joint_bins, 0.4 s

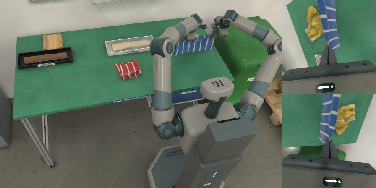R joints 133 43 -107 95 -78 85 -41, 665 -279 1024, 42 0 -91, 91 0 42, 2. L joints 143 0 -125 78 -52 67 -29, 664 -57 1024, 42 0 -91, -91 0 -42, 2. Torso joints 443. Base. Camera -574 588 2195, 58 -18 -80, -24 -97 5

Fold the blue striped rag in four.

127 123 129 133 124 123 139 0 133 135 121 141 125 118 129 0 128 128 128 128
